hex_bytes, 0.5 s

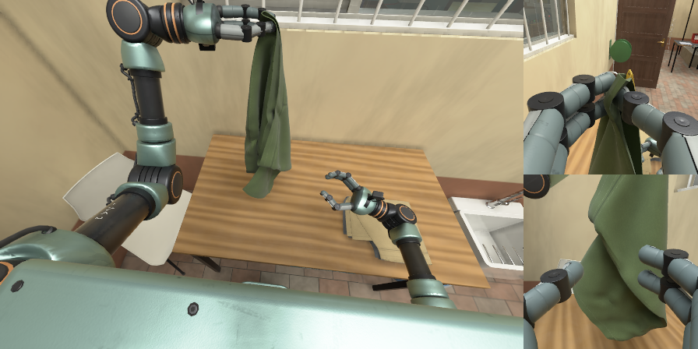R 210 513 307, -90 -20 39, 42 -18 89, 46, tips 0 -32 145, 12 31 146, -12 31 146. L 8 139 437, 100 4 7, 7 0 -100, 0, tips 0 7 146, 12 -4 147, -12 -4 147. Base. Camera 831, 0 83 56, 100 0 0

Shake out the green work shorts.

8057E986E6947C143F9A28008008008008008008008097F480F80985085E8107F2FFF800800800800800800800800800800800800
